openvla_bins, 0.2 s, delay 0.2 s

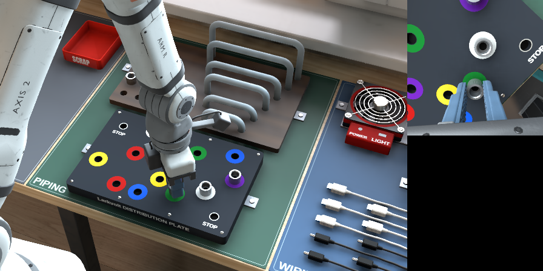R -52 89 1133, 1 67 74, 34 70 -63, 21. Camera 939, -1 -67 -74

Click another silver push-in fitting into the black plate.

128 129 129 128 128 128 0
